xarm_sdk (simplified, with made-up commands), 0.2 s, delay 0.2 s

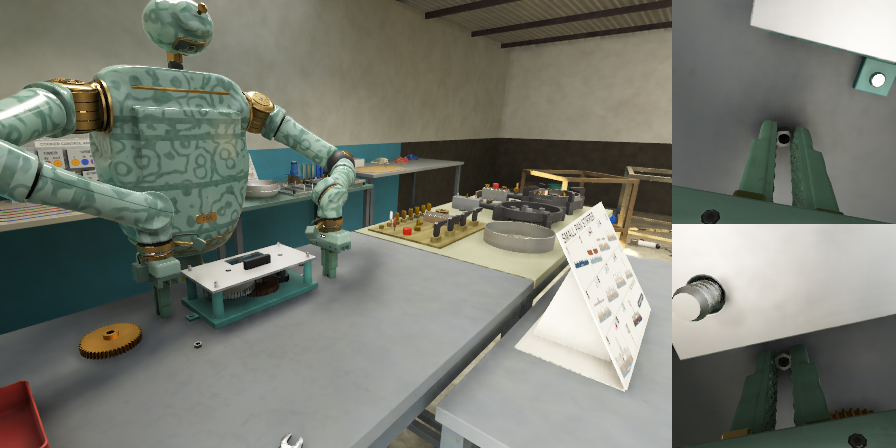R 307 -200 14, 0 -1 -100, 100 -3 0, 12. L 421 193 13, 0 0 -100, -100 3 0, 12. Base. Camera 1049 -484 399, -64 72 -26, 74 67 1
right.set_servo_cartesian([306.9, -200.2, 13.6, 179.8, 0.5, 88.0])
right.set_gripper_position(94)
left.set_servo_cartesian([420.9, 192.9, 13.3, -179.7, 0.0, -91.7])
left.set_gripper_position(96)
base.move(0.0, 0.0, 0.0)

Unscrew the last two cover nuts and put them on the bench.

right.set_servo_cartesian([307.2, -200.2, 13.2, 179.8, 0.5, 88.1])
right.set_gripper_position(210)
left.set_servo_cartesian([421.1, 192.9, 12.9, -179.7, 0.0, -91.7])
left.set_gripper_position(212)
base.move(0.1, 0.0, 0.0)
